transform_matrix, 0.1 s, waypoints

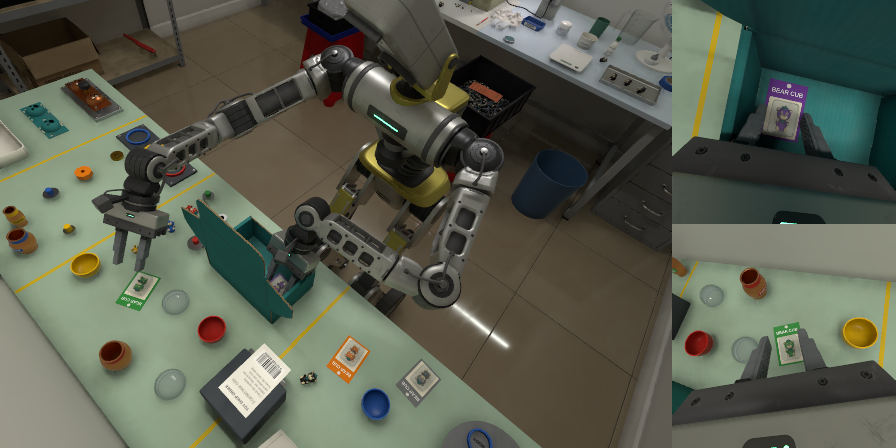R 709 -161 102, 59 32 -74, 48 -88 0, 38. L 487 58 32, 46 3 -89, 6 -100 0, 47. Base. Camera 751 366 833, -49 -34 -80, -70 70 13
right matrix: 0.651 0.482 0.587 0.709 0.359 -0.876 0.322 -0.161 0.669 0.001 -0.743 0.102; gripper: 0.038
left matrix: 0.884 0.056 0.464 0.487 0.048 -0.998 0.028 0.058 0.465 -0.003 -0.885 0.032; gripper: 0.047
base: 0.000 0.000 0.000

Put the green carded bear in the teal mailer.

right matrix: 0.650 0.481 0.588 0.709 0.358 -0.876 0.322 -0.161 0.670 0.001 -0.743 0.052; gripper: 0.062
left matrix: 0.883 0.055 0.465 0.487 0.048 -0.998 0.027 0.058 0.466 -0.002 -0.885 0.102
